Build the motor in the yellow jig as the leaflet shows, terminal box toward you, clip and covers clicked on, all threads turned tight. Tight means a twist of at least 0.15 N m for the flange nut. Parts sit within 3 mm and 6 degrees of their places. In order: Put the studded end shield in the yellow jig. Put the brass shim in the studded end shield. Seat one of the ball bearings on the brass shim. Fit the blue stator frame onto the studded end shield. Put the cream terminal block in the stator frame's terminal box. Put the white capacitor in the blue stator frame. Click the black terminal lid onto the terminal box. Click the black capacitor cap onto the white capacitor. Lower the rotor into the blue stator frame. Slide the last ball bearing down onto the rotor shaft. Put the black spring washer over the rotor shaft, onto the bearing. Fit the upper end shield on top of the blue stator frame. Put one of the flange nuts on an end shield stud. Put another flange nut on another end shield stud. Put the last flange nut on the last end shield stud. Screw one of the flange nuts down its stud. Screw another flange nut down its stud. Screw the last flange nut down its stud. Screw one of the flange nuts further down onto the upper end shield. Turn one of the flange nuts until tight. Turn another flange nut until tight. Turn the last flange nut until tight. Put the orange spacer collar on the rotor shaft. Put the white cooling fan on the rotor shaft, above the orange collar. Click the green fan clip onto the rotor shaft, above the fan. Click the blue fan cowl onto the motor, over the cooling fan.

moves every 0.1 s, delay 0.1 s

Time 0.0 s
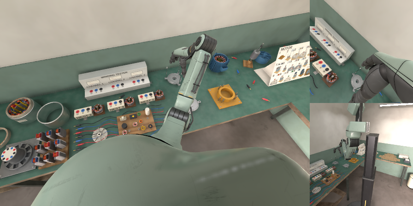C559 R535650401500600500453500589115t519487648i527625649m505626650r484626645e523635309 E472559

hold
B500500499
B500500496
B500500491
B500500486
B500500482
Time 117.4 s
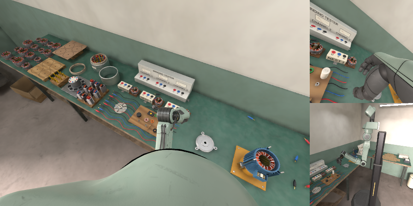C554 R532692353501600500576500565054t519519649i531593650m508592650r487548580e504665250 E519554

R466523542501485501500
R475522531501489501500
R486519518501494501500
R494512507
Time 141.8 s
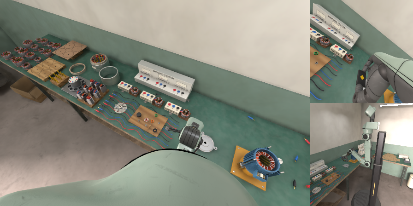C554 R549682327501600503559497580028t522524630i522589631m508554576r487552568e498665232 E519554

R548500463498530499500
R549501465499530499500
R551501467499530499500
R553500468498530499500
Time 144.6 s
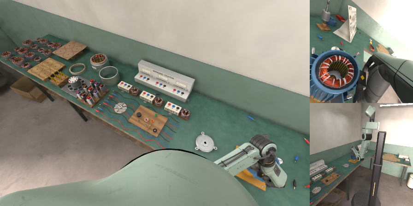C554 R634695275502600497571496430029t521524630i522589631m508554576r487552568e534660258 E519554

R500500500t500502500i500498500
Rt500500501i500500501
R500499500t500499502i500501502
R500494500t499499502
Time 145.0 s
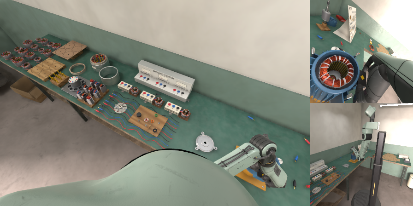C554 R634695275502600497571496430030t521523630i522590632m508554576r487552568e534660258 E519554

R500489500t498499503i499501503
R500491500t499498504i499502504
Rt498498504m500500502r500499502
Rt501498502m500499507r500498506
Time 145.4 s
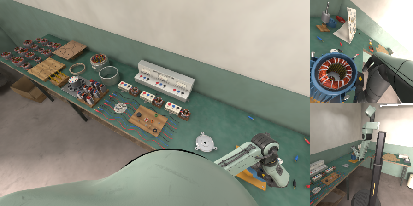C554 R634691275502600497571496430033t519521634i521593636m508554576r487552568e535660258 E519554

Rt500499501m500498509r500499506
Rt502502495i500499497m500499511r500497510
R500501498502500499500t502506493i501496493r500498507
R500502497504500499500t503509494i502493494m500501504
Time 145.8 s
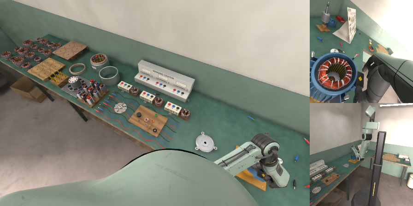C554 R634691275502600498571497430032t520521633i521592635m508552588r487549577e535660258 E519554

R500501498504500499500t502510497i502491497
Ri501490499
R500500500500500500500i500495500
Rt500502500i500495500
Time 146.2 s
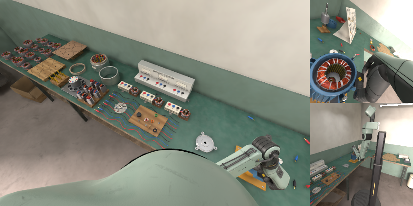C554 R635692275504600502571499429016t522531629i523581631m508552590r487548580e533660257 E519554

Rt499500500
Rt500501500
Rt500499500
Rt501503498i501496498m500500498r500500499
Rt500501500i500500499m500500499r500500501
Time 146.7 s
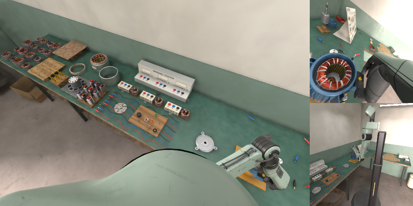C554 R635692275503600502571499429013t522533629i523578631m508552590r487548580e534660257 E519554

Rt500502499i500498499r500500499
Rt500500501i500502501m500500501r500500501
Ri500501501
R500503500
R500507500
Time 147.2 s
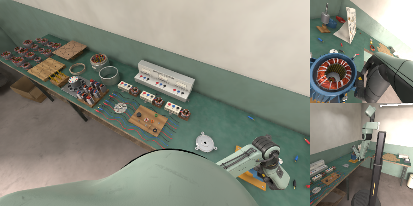C554 R635692275503600502571499429011t523534629i524578630m508552589r487548580e533660257 E519554

R500509500
R499510500
R499513500t500500501
R499515500i499501501
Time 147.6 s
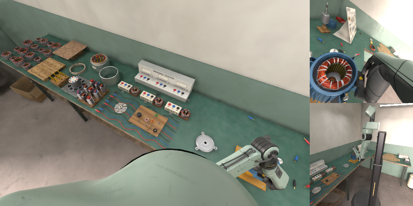C554 R636693275505600502571498429011t522535628i524578629m508552589r487548580e534660257 E519554

Ri499501502
R500514500t500499502
Rt500501501i500499501r500500499
Rt501505500i501496500m500500497r500500497
R500513499t501506499i501495499
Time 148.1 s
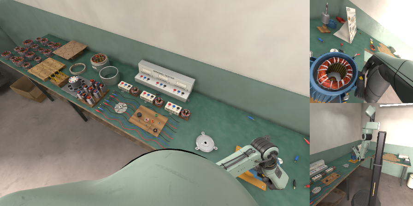C554 R636694275505600502571498429010t522536627i524578629m508552589r487548580e534660257 E519554

R500506500t500501501i500499501
R499497499t499491504i498509503m500500501r500500501
R497484497t499484505i497515504m500500503r500500502
R495474495t499484504i498514503
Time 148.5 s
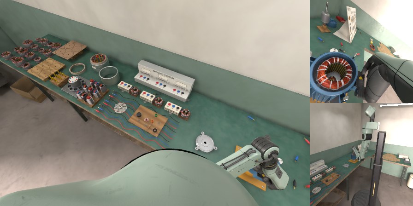C554 R634692274503600502571499429014t522533629i523581630m508552587r487548578e533660257 E519554

R494476495t500491501
R495483496t500497500
R498491498
hold
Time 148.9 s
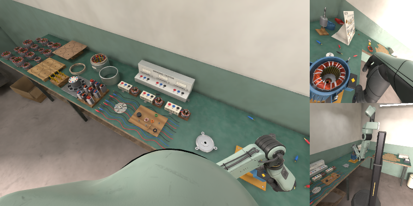C554 R633683273504600502571499429031t521521631i522591632m508552589r487548579e534660257 E519554

hold
hold
R500500500
Rt500498504i500504506m500500505
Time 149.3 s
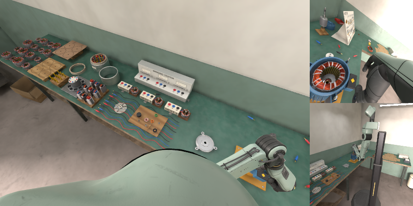C554 R632683272503600502571499429031t522522631i522591632m508552589r487548579e534660257 E519554

Rt501489513i502515515m499506527
Rt500476517i503526516m498526549
Rt499470512i508527510m498564552
Rt500478504i507514503m498565532
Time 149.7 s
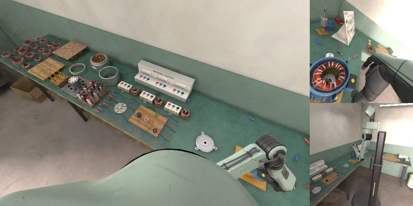C554 R632683272503600502571499429066t522504647i524614649m505566630r487548579e534660257 E519554

Rt498490499i505505500m503542509
Rt498496499i502502500m503519500
hold
Rm501504500
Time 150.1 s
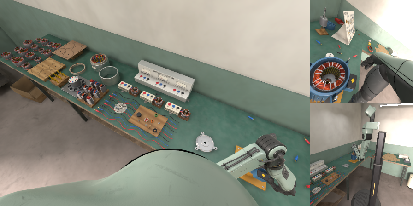C554 R632683272503600502571499429115t520488648i530624649m508624650r487548579e534660257 E519554

hold
R498498501500499500500t500502501i500496501m500498500
R492492505500497500500t500505501i500493501m500495500
R483488512500494500500t500509501i500490500m500491500
R468491522500489500500t500511501i500490500m500490500
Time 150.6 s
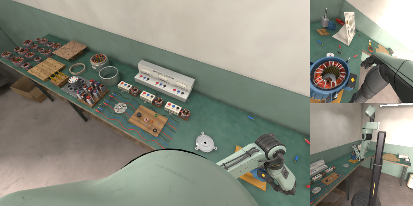C554 R631682273503600502572499431114t519488648i530621650m508624650r487548579e533660257 E519554

R454497530500485501500t500510501i500490500m500489500
R448500535499483501500t500506500i500490500m500489500
R448501536500482501500t500504499i501489500m500489500
R448501536500481501500t500502498i501490500m500489500
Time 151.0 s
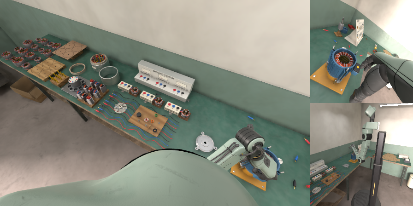C554 R613679286503600501585498447087t519502651i530607650m508610650r487548579e521664255 E519554

R448501535500481501500t500506499i500490500m500489500
R448501535500482501500t500509500i500490500m500489500
R447501536500482501500t500510500i500495500m500495500
R448501536500482502500t500511500i500497500m500495500
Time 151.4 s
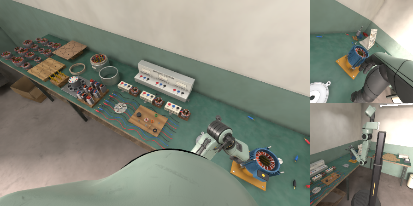C554 R591679301503600501596497473068t519507649i531594650m508596650r487548579e509665249 E519554

R448500536501482502500t500511500i500499500
R448500536501482502500t500505500i500495499m500495499
R448501536500481502500t501521497i499487498m500488497r500500497
R448501536500481501500t500501500i500501500m500501500r500500501
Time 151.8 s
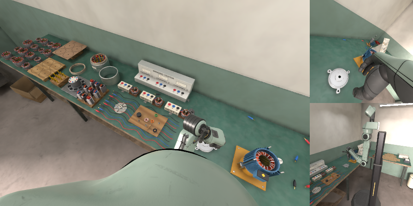C554 R568679317502600501600498499052t519520649i531591650m508591650r487548579e504666244 E519554

R448501536500482501500t500498500i500504501m500504501r500500501
R447502536500482502500
R448504537500482502500t500497500i500502500
R449510536500482502500
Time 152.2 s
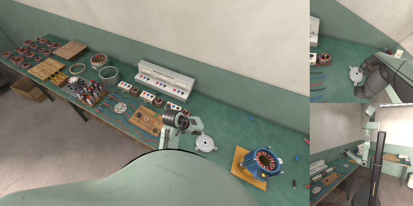C554 R545680332502600501596498527049t519522648i531590650m508591650r487548580e504666246 E519554

R450517535501482501500
R450521534501483501500
R451524533500483502500
R451525534500483502500
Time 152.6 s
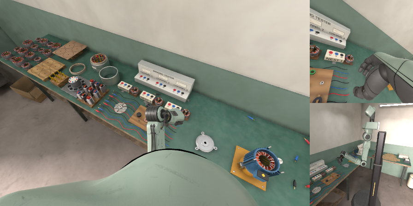C554 R523686347502600500586498551050t519522648i531591650m508591650r487548580e503665250 E519554

R452524534501483501500
R451525533501483501500
R451525533501483501500
R451524534500483501500
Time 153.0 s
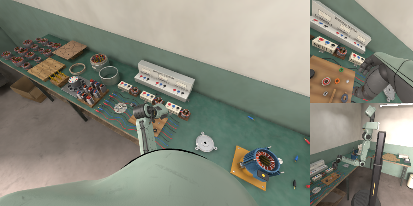C554 R502697362501600500570499571050t519522648i531591650m508591650r487548580e500665257 E519554

R452524534500483501500
R453524533501483501500
R457523529501485502500
R469521521501490501500
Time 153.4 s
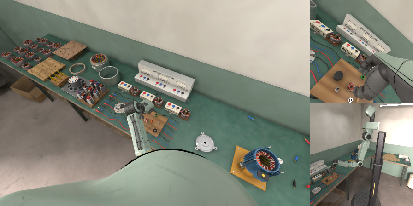C554 R481707376501600499550500587050t519522648i531591650m508591650r487548580e496662267 E519554

R483518512501494501500
R493511505
hold
R500500500
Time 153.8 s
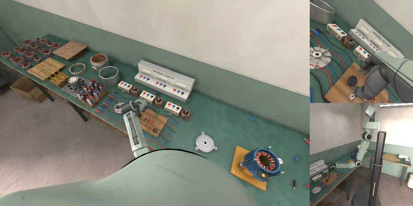C554 R472715382501600500541500591050t519522648i531591650m508591650r487548580e493661272 E519554

hold
R499502501
R495511504
R491519505
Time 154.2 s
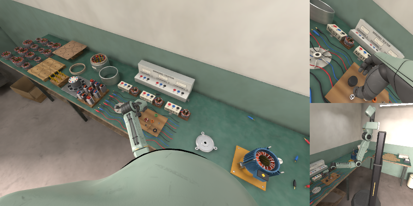C554 R472715383500600500541500591050t519522648i531591650m508591650r487548580e493661272 E519554

R493520503
R498515502
R500508500
hold
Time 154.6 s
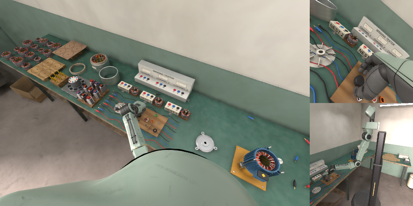C554 R469723384500600500541500591050t519522648i531591650m508591650r487548580e492660274 E519554

hold
hold
R501501501t500502500i500498500m500498500
Rt500505500i500495500m500495500
